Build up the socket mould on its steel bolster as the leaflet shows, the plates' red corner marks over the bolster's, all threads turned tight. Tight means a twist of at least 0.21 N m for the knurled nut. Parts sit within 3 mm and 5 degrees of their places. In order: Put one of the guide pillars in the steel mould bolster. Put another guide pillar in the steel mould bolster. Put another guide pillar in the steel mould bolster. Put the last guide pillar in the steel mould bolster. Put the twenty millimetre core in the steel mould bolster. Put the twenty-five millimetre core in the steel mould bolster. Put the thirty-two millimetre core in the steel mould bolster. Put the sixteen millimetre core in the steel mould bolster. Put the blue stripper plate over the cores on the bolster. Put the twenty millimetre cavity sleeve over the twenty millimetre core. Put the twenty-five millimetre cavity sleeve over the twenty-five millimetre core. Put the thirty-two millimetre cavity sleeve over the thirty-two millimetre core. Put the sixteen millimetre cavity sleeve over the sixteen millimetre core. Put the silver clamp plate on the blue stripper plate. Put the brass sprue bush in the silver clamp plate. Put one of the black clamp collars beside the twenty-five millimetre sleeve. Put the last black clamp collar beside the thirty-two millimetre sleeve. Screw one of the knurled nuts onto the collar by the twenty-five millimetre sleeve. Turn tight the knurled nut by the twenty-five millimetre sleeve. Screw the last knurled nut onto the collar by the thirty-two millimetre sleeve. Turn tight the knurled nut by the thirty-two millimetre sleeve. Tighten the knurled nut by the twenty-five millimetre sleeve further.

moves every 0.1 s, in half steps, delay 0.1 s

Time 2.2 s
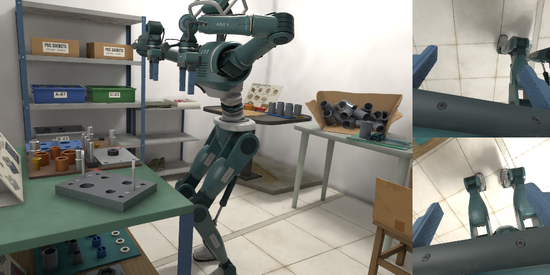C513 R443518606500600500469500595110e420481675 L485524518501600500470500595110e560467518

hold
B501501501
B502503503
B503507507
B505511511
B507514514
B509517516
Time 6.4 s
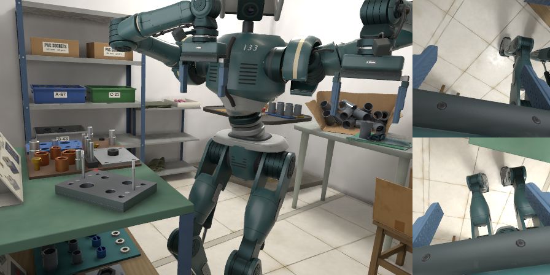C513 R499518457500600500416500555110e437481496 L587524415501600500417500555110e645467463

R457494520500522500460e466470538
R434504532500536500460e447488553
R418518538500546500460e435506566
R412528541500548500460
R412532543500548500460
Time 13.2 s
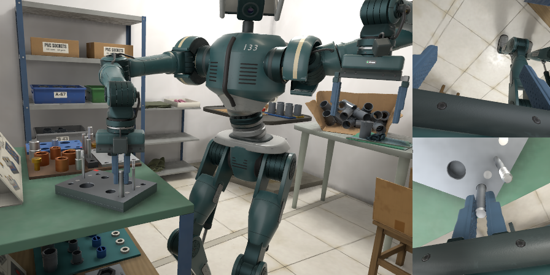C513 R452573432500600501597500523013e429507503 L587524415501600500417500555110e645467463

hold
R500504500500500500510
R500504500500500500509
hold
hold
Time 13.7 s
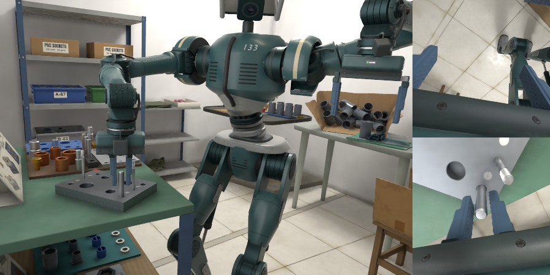C513 R452574432500600501597500523022e429507503 L587524415501600500417500555110e645467463

R500486500
R500462500
R496442504
R491432515
R480434533500500500504
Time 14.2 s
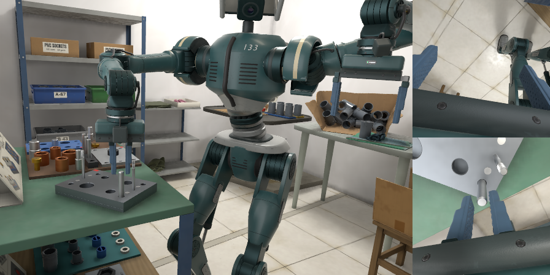C513 R451567433500600500597500523022e428504503 L587524415501600500417500555110e645467463

R463446556
R452460575
R448472583
R446484585
R446490583
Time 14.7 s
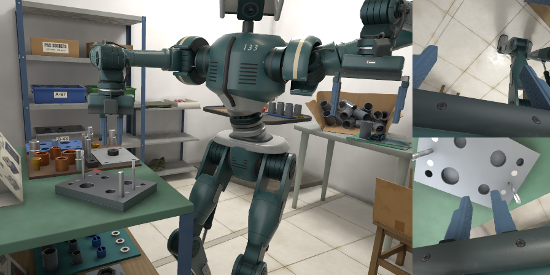C513 R440553451499600500597501523026e416497520 L587524415501600501417500555110e645467463

R446494585
R446498585
R444502585
R446504585
R446508585
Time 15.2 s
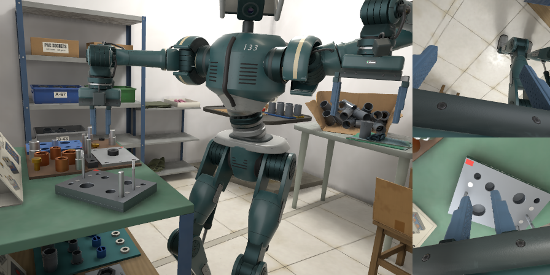C513 R427552472499600500597501523026e407497545 L587524415501600501417500555110e645467463

R446510585500500500500
R446514585
R446516583
R448520579
R452526575
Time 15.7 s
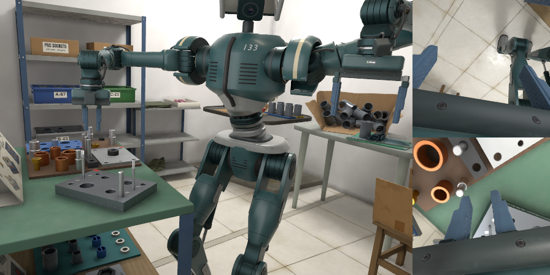C513 R412555496500600499597501523026e408498571 L587524415501600501417500555110e645467463

R463530558
R480532535
R491526515
R496512504
hold
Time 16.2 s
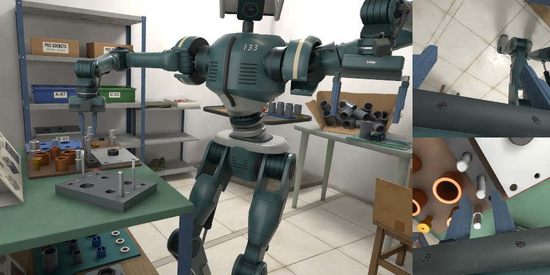C513 R404563509500600500597500523026e411499583 L587524415501600500417500555110e645467463

hold
R500514500
R500528500
R500536500498502500500
R500538500
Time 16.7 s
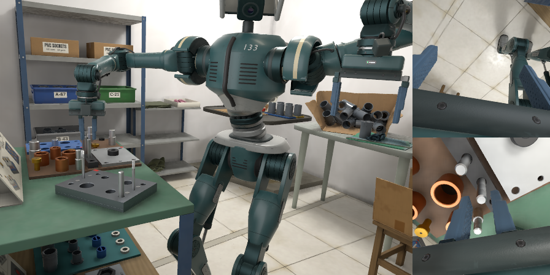C513 R403566509499600500597501523026e411499583 L587524415501600500417500555110e645467463

R500532500500500500500
R502524500500500500474
R502514500
R500506500
hold
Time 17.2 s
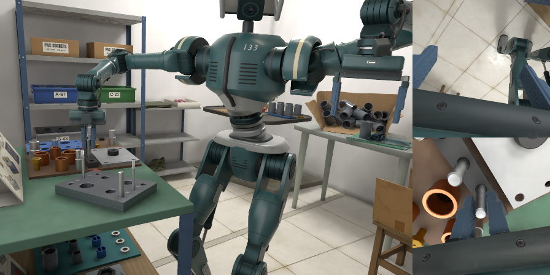C513 R404573509499600499598501522016e411501582 L587524415501600500417500555110e645467463

hold
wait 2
R500480500
R502458498
R515448485e496486494
R534452468e491486476
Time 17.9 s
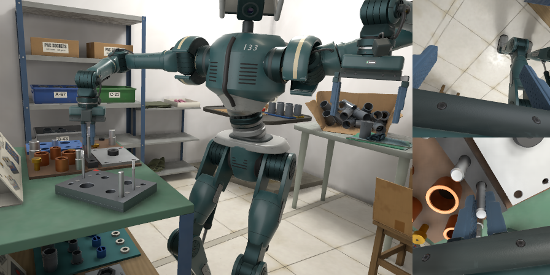C513 R404569509499600499598501522013e411500583 L587524415501600500417500555110e645467463

R555464447
R571474434
R578482428
R578488426
R580492426
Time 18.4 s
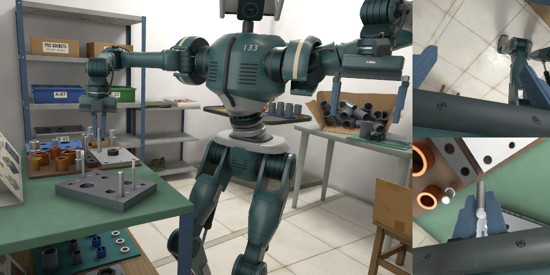C513 R419560494499600499598501522013e408498569 L587524415501600500417500555110e645467463

R580496426e499498402
R578500426
R578500426
R578504426
R578508426
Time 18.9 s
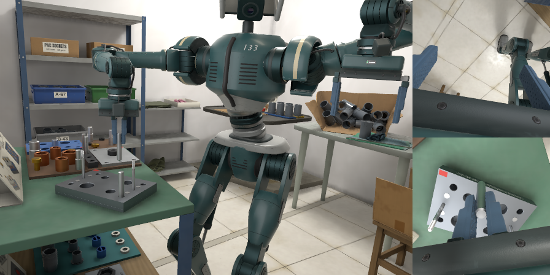C513 R439559476499600499598501522013e408499541 L587524415501600500417500555110e645467463

R574514430
R569520436498498500500
R548526455
R529526474
R511520489
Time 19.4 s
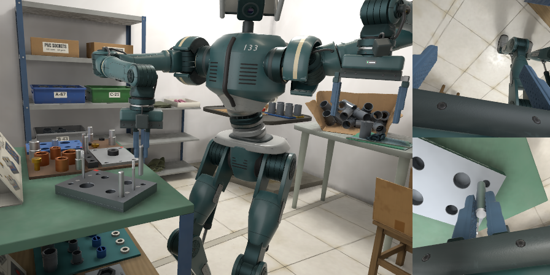C513 R460564456499600499597501523013e417503518 L587524415501600500417500555110e645467463

R502512498
hold
hold
R500500500
hold
R500502500
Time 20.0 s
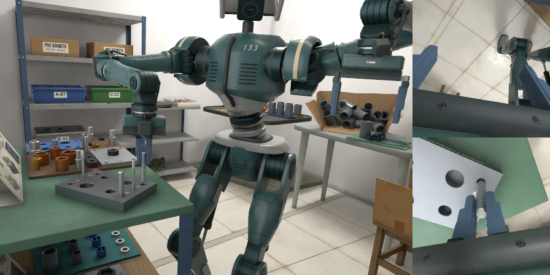C513 R461567455499600499597501523013e418505516 L587524415501600500417500555110e645467463

R500508500502500498500
R500516500
R500522500
R498524500
R500522500
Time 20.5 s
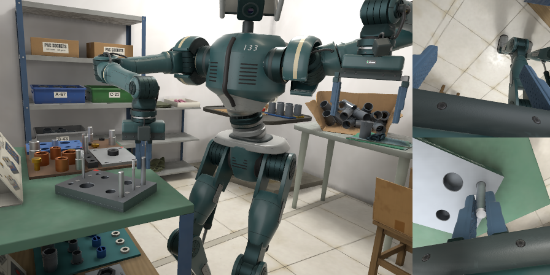C513 R461571455500600500597500523013e419507516 L587524415501600500417500555110e645467463

R500516500e500500500
hold
hold
hold
R500504500500500500510
R500504500500500500509
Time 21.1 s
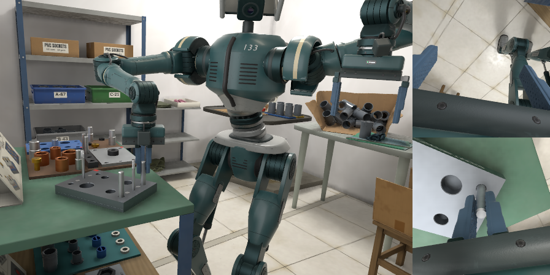C513 R461573455500600500597500523013e419507516 L587524415501600500417500555110e645467463

hold
hold
R500484502
R500460500
R494446506
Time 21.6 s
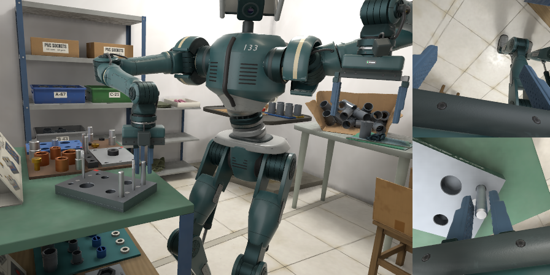C513 R461573455500600500597500523022e419507516 L587524415501600500417500555110e645467463

R483446517
R464454536500500500504
R441466557
R428474572
R424480576
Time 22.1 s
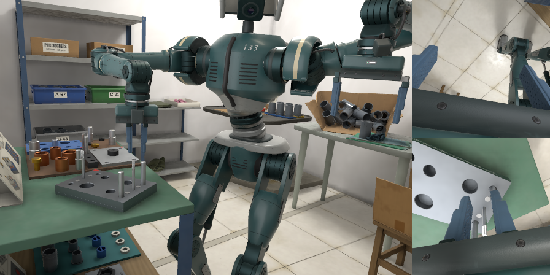C513 R453560463500600499597500523026e413500526 L587524415501600501417500555110e645467463

R424486576
R424490576
R422494578
R422496578
R422498578
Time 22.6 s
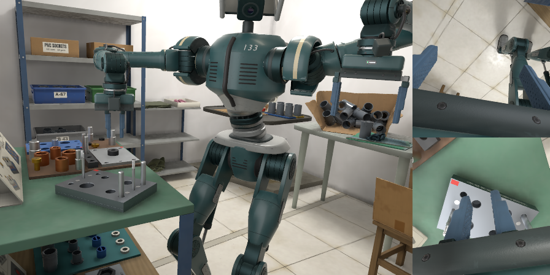C513 R432556484500600499597500523026e407499555 L587524415501600501417500555110e645467463

R424500576
R424502576
R422506578
R424510576
R428516572
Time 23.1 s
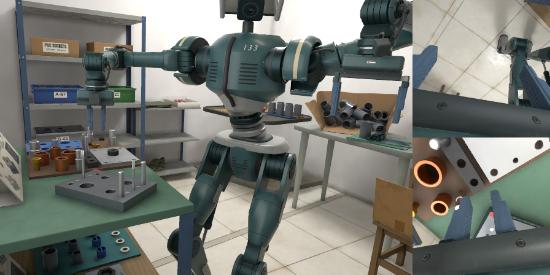C513 R411556506500600499597500523026e411498581 L587524415501600501417500555110e645467463

R443524557
R464530536
R483524517
R494510504
hold
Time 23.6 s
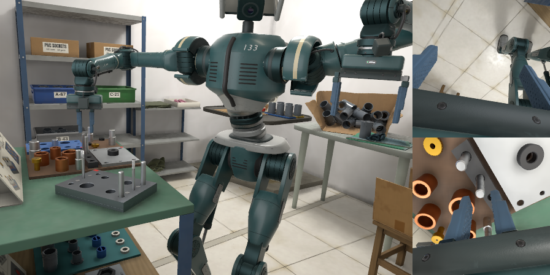C513 R398562519500600499597500523026e415498591 L587524415501600500417500555110e645467463

hold
R500516500500500502500
R500530500
R502538500
R500538498
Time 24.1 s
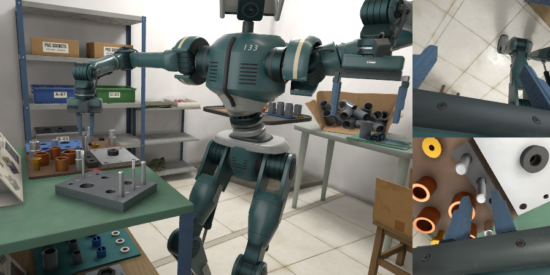C513 R398565519499600499597501523026e415498591 L587524415501600500417500555110e645467463

R500532498
R500524500500500500474
R500514502
R500506500
hold
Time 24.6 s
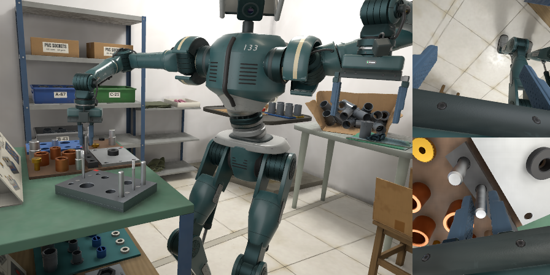C513 R398574519499600499597501523016e414499590 L587524415501600500417500555110e645467463

hold
hold
hold
R500478500
R500454498
R503436484
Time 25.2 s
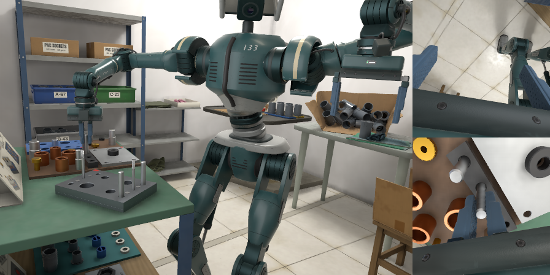C513 R398571519499600499597501523013e414499590 L587524415501600500417500555110e645467463

R508428466
R515432439e479490451 Le500500500
R520446417
R521462403
R523476399
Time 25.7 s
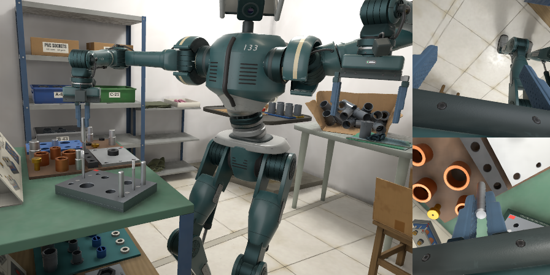C513 R401555506499600499597501523013e410497581 L587524415501600500417500555110e645467463

R522484395
R522492395
R524500395
R524508395e505498398
R523518397
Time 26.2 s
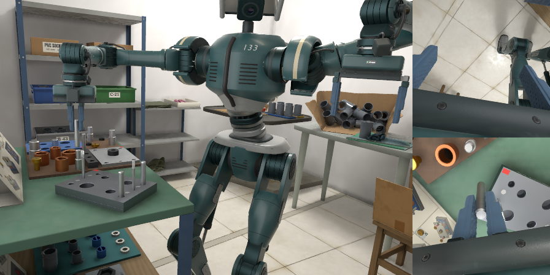C513 R408551474500600500597500523013e407497552 L587524415501600500417500555110e645467463

R521526401
R519542411
R516554425
R510554453
R503544482
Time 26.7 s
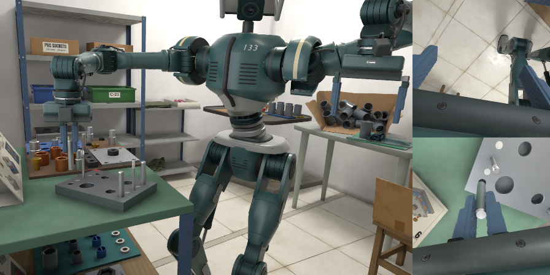C513 R413561450500600500597500523013e413500526 L587524415501600500417500555110e645467463

R500530496
R498516500
hold
hold
R500500502
hold
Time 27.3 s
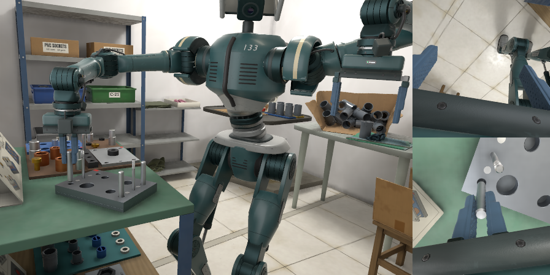C513 R413567449500600499597500523013e414503524 L587524415501600500417500555110e645467463

hold
R500508500
R500516500
R500522500
R500524500
R500522502
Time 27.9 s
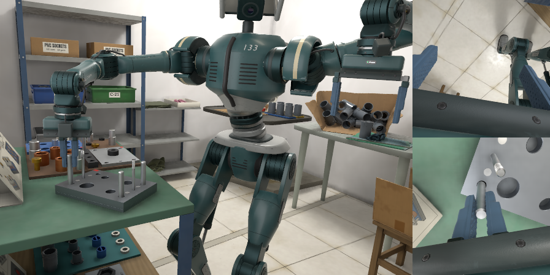C513 R413570449500600499597500523013e414505524 L587524415501600500417500555110e645467463

R500516500
R500508500
hold
hold
R500504500502500500510
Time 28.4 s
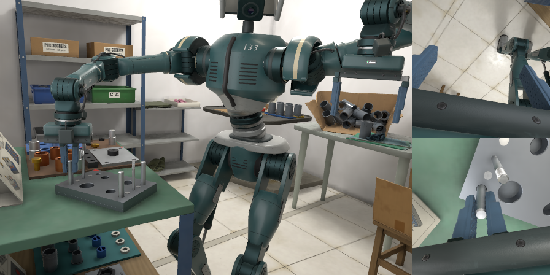C513 R413574449500600499597500523013e415506523 L587524415501600500417500555110e645467463

R500504500502500500509
R502502500500500500500
hold
R500486500
R500462500
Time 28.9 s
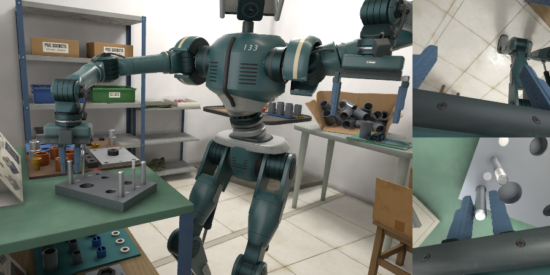C513 R413574449500600500597500522022e415507523 L587524415501600500417500555110e645467463

R498440506
R495428518
R488432541500500500504
R480444567
R475460587
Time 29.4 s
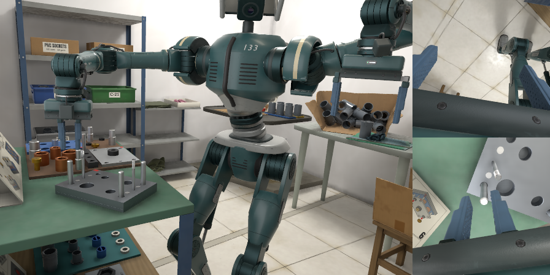C513 R411557456499600499597501523026e412500529 L587524415501600501417500555110e645467463

R473474596
R473484600
R473492600
R473496600
R473502600
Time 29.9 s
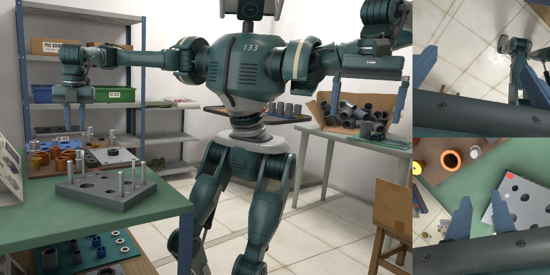C513 R405552480499600499597501523026e406497555 L587524415501600501417500555110e645467463

R473506600
R473508600
R473512600
R473516600
R475522593
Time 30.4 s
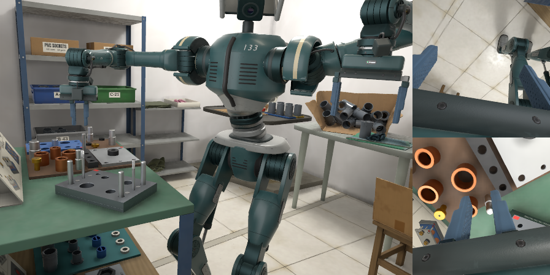C513 R397554510499600499597501523026e411497582 L587524415501600501417500555110e645467463

R477528587
R482532567
R488534541
R493526518
R498512506
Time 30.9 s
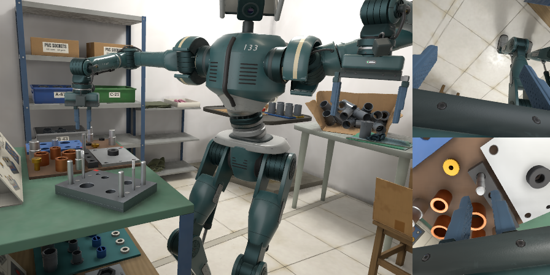C513 R392562528499600499597501523026e418497598 L587524415501600500417500555110e645467463

hold
hold
hold
R500514500500500498500
R500528500
R500536500
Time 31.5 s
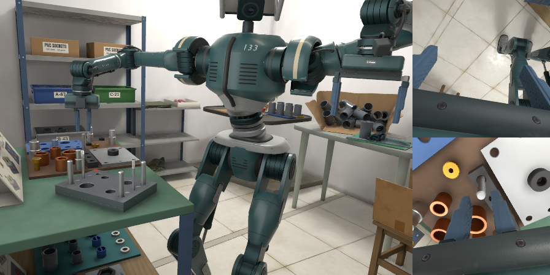C513 R392564528500600499597500523026e418497598 L587524415501600500417500555110e645467463

R500538500
R500534500
R500524498498500500474
R500514500
hold
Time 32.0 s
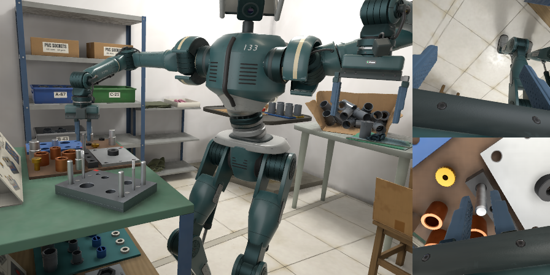C513 R392573528500600499597500523021e417497596 L587524415501600500417500555110e645467463

hold
R500480500
R502458498
R511448481
R522450459
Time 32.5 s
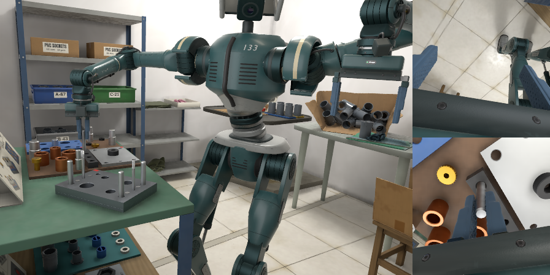C513 R392569528500600499597500523013e418497597 L587524415501600500417500555110e645467463

R534460432
R546472415
R553482407e468500426 Le500500500
R553488407e470496419
R551494407e473496413
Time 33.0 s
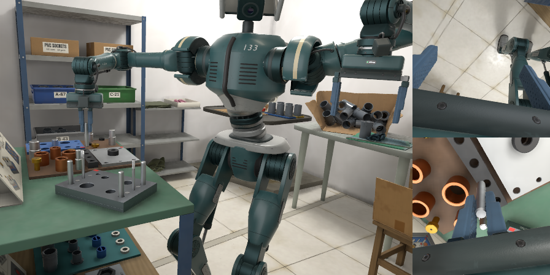C513 R402560509500600499597500523013e412498584 L587524415501600500417500555110e645467463

R553500407e479500411
R553502405e485504407
R553506407
R551514411
R546522419
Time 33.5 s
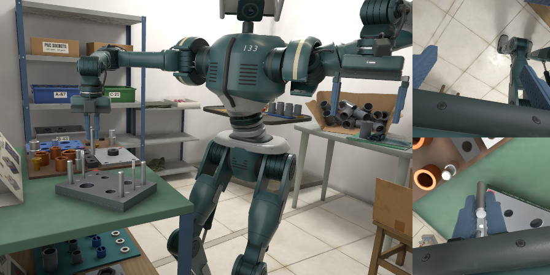C513 R417560484500600499597500523013e407498558 L587524415501600500417500555110e645468463

R531528444
R518528469
R507520488
R502512496
hold
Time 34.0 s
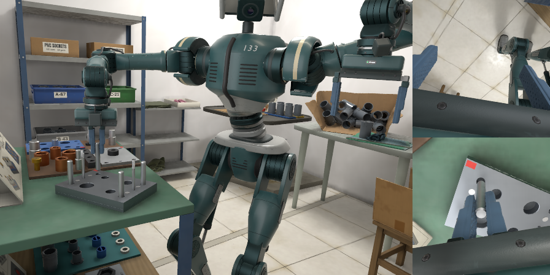C513 R424566470500600499597500523013e408502543 L587524415501600500417500555110e645468463

hold
hold
R498508502
R498516502
R500522502
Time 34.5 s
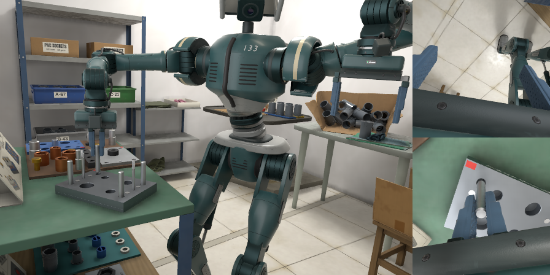C513 R424568470500600499597500523013e408502543 L587524415501600500417500555110e645468463

R500524500
R500522500500500502500
R500516500
R500508502
hold
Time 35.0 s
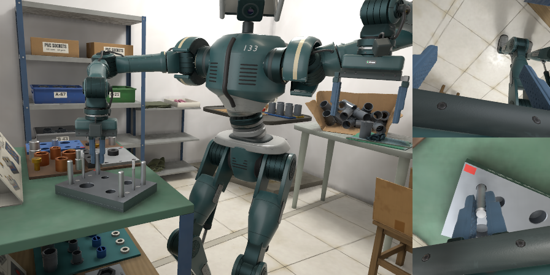C513 R424573470500600499597500523013e408505543 L587524415501600500417500555110e645468463

hold
R500502500500500500510
R500502500500500500509
hold
hold
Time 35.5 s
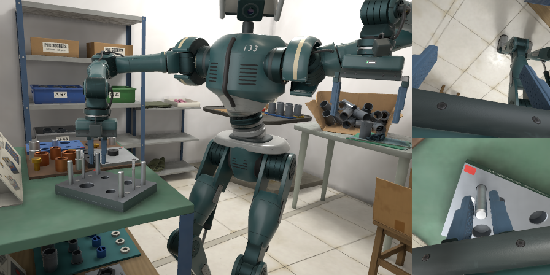C513 R424574470500600498597501523022e408505543 L587524415501600500417500555110e645468463

R500486500
R500462500
R496448506
R493452516
R484462539500500500510
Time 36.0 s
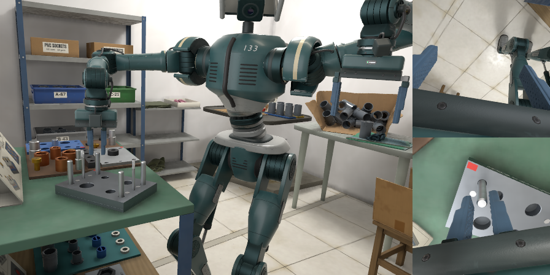C513 R424566471500600498597501523022e408502544 L587524415501600500417500555110e645468463

R472470570
R463478588502498500500
R459486596
R459492596e509484602
R459494596
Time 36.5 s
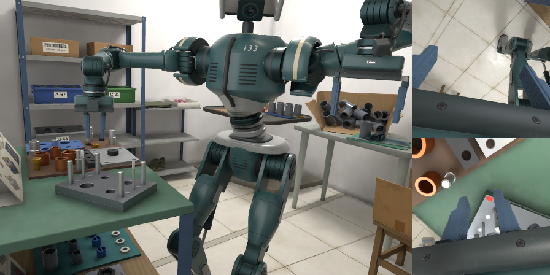C513 R415559493499600499597501524032e407499565 L587524415501600501417500555110e645468463

R461494596500498500500
R459496598
R459498598
R459500596
R459502596502498500500
